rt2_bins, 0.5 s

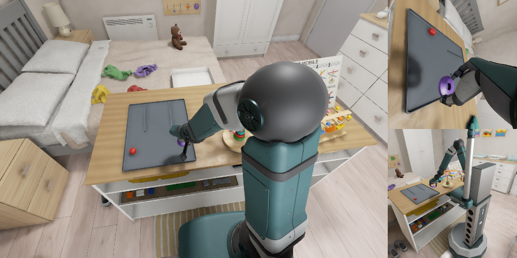R 486 171 895, 26 -22 -94, 69 72 2, 33, tips 15 12 125, 15 77 125, 7 44 67. Base. Head -5 50. Camera 16 166 1525, 64 -6 -77, -10 -100 0

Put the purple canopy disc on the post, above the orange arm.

0 145 63 188 128 128 91 206 127 128 128 128 128 128 128 128 128 128 128 128 128 128
